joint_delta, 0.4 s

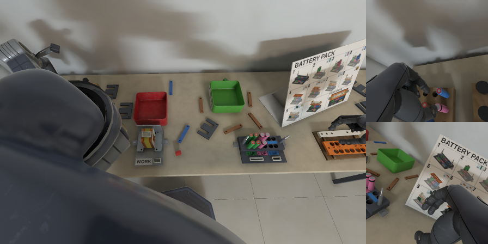R joints 37 68 -50 23 98 -85 -77, 614 -302 993, -8 33 -94, 55 80 23, 40, tips 15 19 125, 24 74 126, 6 74 125, -10 40 66, -21 39 60. L joints 88 51 -12 56 17 -70 -10, 214 804 994, 0 -1 -100, -39 -92 1, 13, tips 15 -27 124, 15 -67 126, 6 -44 74, -10 -40 66, -21 -39 59. Torso joints 683. Base. Head 34 60. Camera 88 38 1527, 41 27 -87, 55 -83 0

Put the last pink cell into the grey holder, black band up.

R500500500499500500499499t500500500i500499500m500500500r500500500l501500500 L507487509427501583471501t500500500i500500500m500500500r500500500l500500500 B500500500 E500500
